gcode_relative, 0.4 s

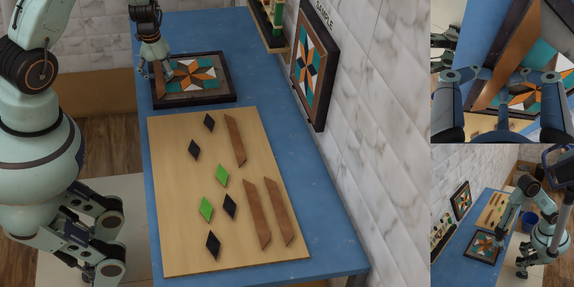R 309 265 31, 14 3 -99, 99 -1 14, 30, tips 0 -27 133, 16 13 132, -17 13 132. Base. Camera 249 -1085 1003, 13 71 -69, 99 -17 1

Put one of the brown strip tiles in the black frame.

G91 G1 X-2.1 Y0.3 Z-1.2 A0.0 B0.0 C0.0 S15.0
M100 (index) 0.5 1.0 0.1
M100 (middle) 0.0 0.8 1.0
